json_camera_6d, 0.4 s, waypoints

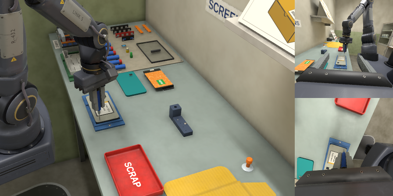R -144 19 946, 0 82 58, -72 40 -57, 12. L -242 -219 1134, 37 54 -76, -93 21 -31, 94. Base. Camera 640, 1 -82 -58
{"right": {"position": [-0.144, 0.019, 0.946], "rotation": [0.698, 0.416, -0.582, -0.716, 0.402, -0.571], "gripper": 0.012}, "left": {"position": [-0.242, -0.219, 1.134], "rotation": [0.007, -0.818, -0.575, -0.929, 0.208, -0.306], "gripper": 0.094}, "base": [0.000, 0.000, 0.000]}

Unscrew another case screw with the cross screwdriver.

{"right": {"position": [-0.144, 0.021, 0.947], "rotation": [0.985, -0.095, 0.146, 0.174, 0.566, -0.806], "gripper": 0.000}, "left": {"position": [-0.242, -0.219, 1.134], "rotation": [0.007, -0.818, -0.576, -0.929, 0.208, -0.306], "gripper": 0.094}, "base": [0.000, 0.000, 0.000]}
